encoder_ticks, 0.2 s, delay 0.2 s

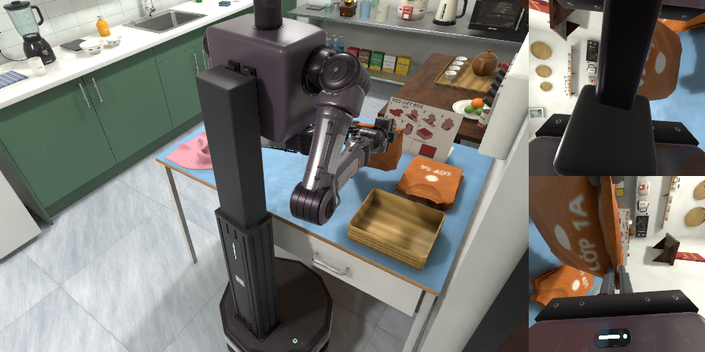R joints -44 12 -5 133 4 -18 -89, 432 -194 1049, 94 10 -33, 32 13 94, 7. L joints -7 -4 -76 101 81 -14 -98, 386 -74 1048, 95 2 -32, -32 -13 -94, 8. Torso joints 874. Base. Camera -605 -660 1739, 52 57 -63, 71 -71 -6
1553,2187,1992,3560,2092,1844,1033,7,1974,2003,1178,3194,2966,1888,932,8,874,0,0,2048

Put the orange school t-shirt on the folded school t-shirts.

1553,2185,1988,3560,2095,1845,1027,5,1973,2007,1178,3198,2967,1889,933,5,874,-12,-91,1974
